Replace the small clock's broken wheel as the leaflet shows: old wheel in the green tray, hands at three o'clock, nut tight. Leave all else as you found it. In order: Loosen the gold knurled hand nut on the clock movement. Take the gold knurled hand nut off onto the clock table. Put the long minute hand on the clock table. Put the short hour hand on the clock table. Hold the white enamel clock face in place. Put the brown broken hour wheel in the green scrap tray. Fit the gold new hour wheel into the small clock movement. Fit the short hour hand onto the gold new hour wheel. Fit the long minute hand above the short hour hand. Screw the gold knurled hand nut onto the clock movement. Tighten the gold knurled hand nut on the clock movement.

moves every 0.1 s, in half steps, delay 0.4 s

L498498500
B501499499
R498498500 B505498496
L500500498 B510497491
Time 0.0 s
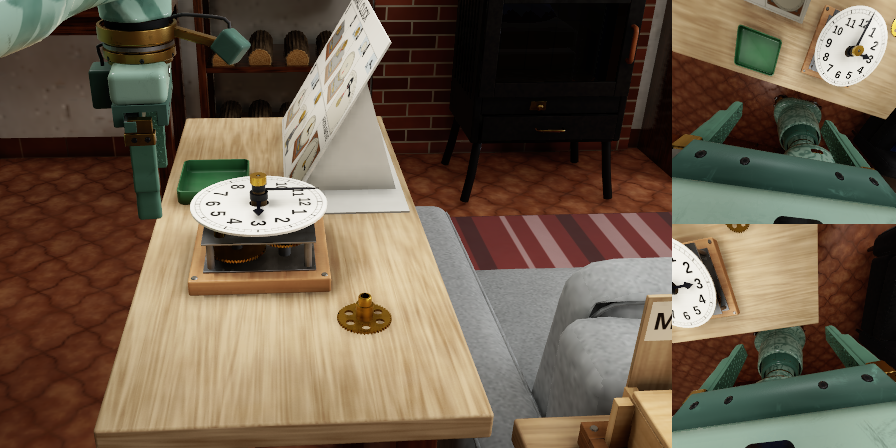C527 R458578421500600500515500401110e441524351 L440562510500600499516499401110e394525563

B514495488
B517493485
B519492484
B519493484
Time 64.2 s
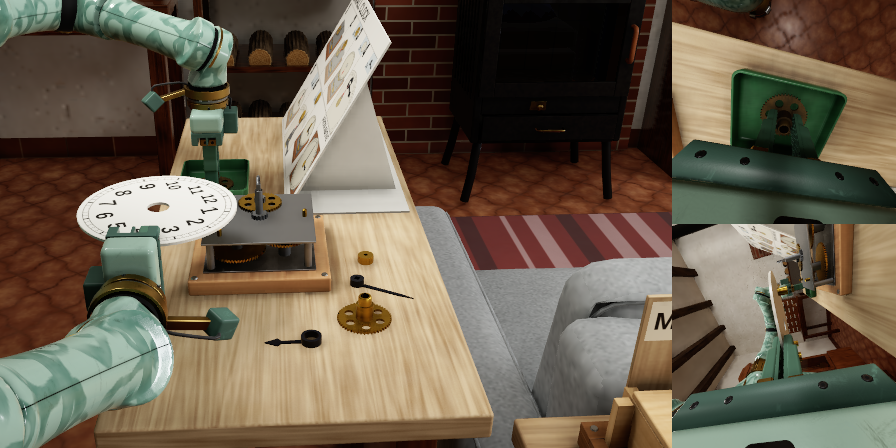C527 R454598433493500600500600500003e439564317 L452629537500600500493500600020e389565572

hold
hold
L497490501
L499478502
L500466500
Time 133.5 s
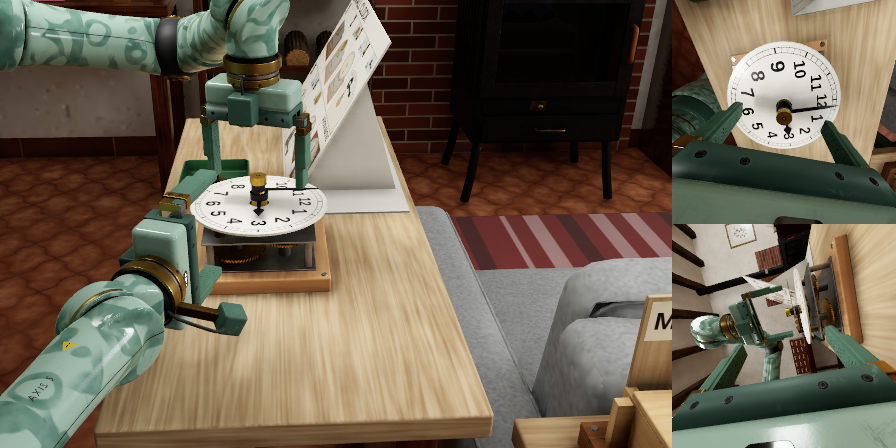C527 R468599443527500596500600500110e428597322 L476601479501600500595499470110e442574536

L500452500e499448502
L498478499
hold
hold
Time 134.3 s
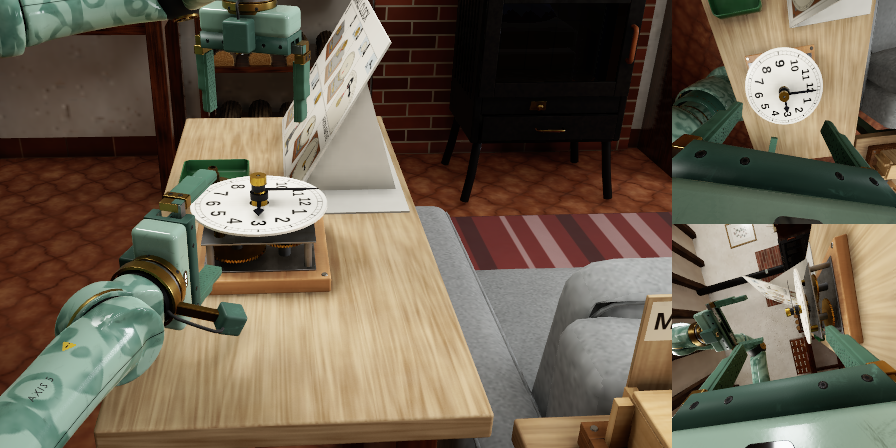C527 R468599443527500596500600500110e428597322 L476580479501600500595500470110e444552537

hold
hold
hold
hold
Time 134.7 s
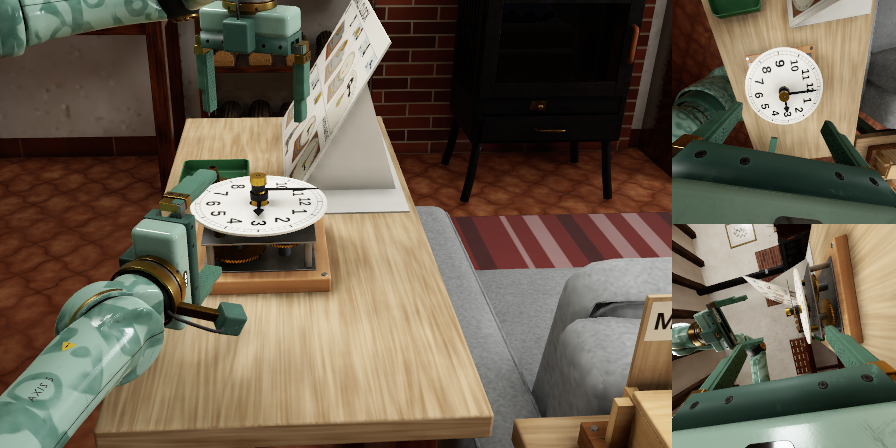C527 R468599443527500596500600500110e428597322 L476580479501600500595500470110e444552537

hold
hold
hold
hold
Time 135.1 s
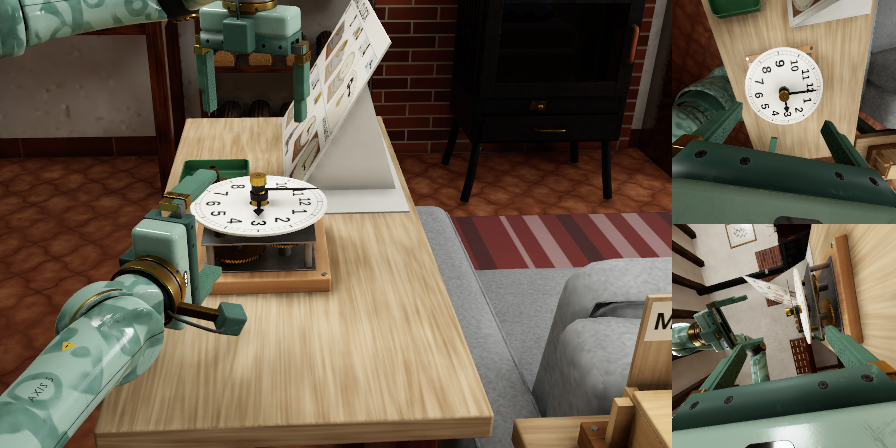C527 R468599443527500596500600500110e428597322 L476580479501600500595500470110e444552537

done
